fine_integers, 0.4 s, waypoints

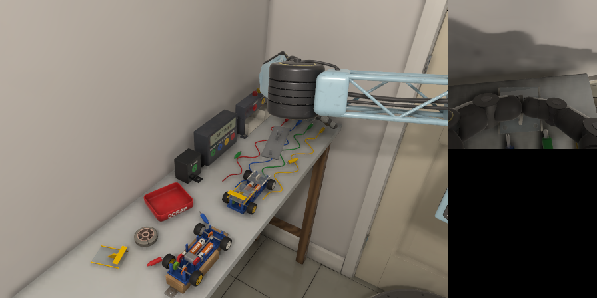R 711 -272 14, -24 -54 -81, -97 5 26, 0, tips 0 -13 157, 30 115 164, 0 9 160, -30 115 165. Camera 140 865 730, 54 -61 -58, -74 -67 1
71102,-27205,1372,18171,-17624,2856,0,0,-1305,15682,3034,11523,16422,0,902,15954,-3034,11545,16462

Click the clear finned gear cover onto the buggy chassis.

71022,-27255,3546,17923,-17633,3049,0,0,-1207,15585,3034,10364,17193,0,630,15859,-3034,10703,17012
